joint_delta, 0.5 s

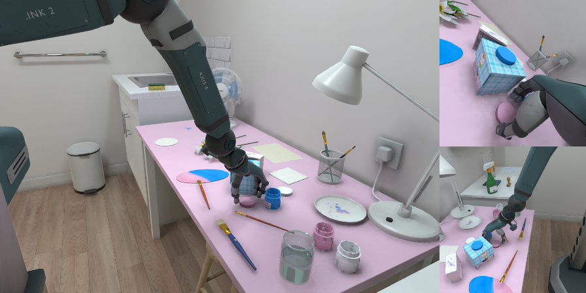R joints 74 66 89 -13 5, 251 -594 27, 6 0 -100, 20 -98 1, 60, tips 15 9 124, 21 84 125, 4 84 125. Torso joints 695. Camera -411 -247 470, 87 -34 -36, -36 -93 1

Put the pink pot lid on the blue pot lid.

R500517489493500497t500503500i500497500m500498500
